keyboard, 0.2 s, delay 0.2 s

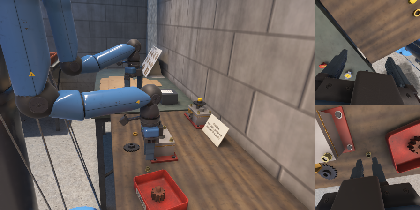R -12 447 668, 1 100 0, 21 0 -98, 24. L -113 346 1130, 0 100 0, -53 0 -85, 94. Base. Camera 517, 2 36 93, 100 -4 0

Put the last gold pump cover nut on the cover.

R> f1
